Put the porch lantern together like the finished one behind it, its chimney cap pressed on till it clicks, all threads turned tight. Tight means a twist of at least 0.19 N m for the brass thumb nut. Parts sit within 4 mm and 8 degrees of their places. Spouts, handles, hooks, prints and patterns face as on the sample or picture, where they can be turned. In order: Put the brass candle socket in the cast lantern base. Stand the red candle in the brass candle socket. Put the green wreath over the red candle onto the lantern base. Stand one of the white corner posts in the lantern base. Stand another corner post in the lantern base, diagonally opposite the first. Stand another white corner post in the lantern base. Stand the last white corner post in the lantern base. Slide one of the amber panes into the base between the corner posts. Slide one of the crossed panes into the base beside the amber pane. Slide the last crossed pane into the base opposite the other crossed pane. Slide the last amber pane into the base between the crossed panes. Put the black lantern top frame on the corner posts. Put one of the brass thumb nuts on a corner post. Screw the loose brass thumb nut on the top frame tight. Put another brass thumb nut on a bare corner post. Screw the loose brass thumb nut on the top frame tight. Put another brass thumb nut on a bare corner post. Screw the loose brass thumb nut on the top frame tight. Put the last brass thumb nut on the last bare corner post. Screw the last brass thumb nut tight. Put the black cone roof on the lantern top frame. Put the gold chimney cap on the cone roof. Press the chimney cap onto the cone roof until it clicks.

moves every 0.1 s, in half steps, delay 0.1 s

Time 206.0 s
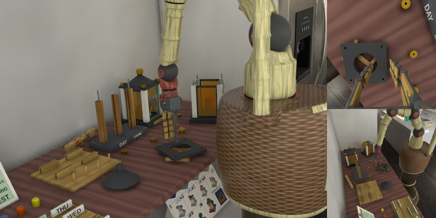C518 R497663645501600500450501586055e521494620

R501510498
hold
hold
hold
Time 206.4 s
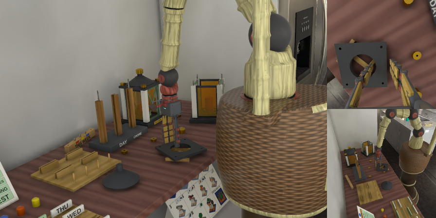C518 R497667645501600500450500586055e519498621

R503498499500500500466
hold
hold
hold
hold
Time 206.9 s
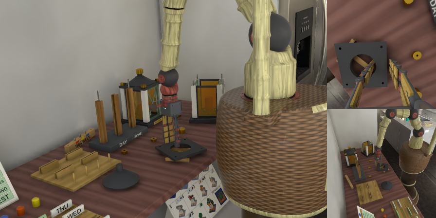C518 R497667645501600500450500586050e519498621

hold
hold
hold
hold
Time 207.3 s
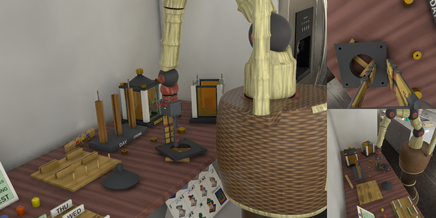C518 R497667645501600500450500586034e519498621

hold
R500494500
R500480500
R503460499
